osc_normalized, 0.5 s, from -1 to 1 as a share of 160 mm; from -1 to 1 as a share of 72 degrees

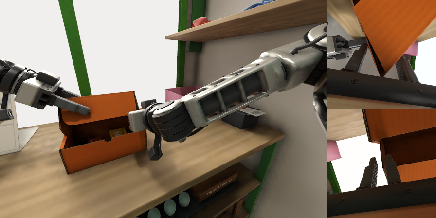R 507 -126 120, 94 6 -33, -7 100 -2, 17. L 536 29 167, 8 -82 -57, 100 5 6, 53. Base. Head -24 21. Camera 125 -38 291, 85 -38 -36, -41 -91 0

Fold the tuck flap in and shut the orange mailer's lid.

[-0.049, -0.297, 0.115, -0.091, 0.026, 0.026, 0.69, -0.014, -0.003, -0.017, 0.002, -0.027, -0.001, 0.04, 0.000, 0.000, 0.000, 0.000, 0.000]
